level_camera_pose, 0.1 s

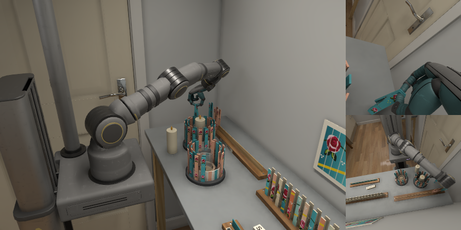R 95 507 1161, 1 100 0, -85 1 53, 0, tips 15 29 91, 16 45 91, 6 38 53. Base. Camera 634, -1 43 90, 100 2 0
R524627540501600500415501553000t500500500i500500500m500500500 B500500500

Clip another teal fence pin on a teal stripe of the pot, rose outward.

R522608539500600500419500559000t502515491i503488492
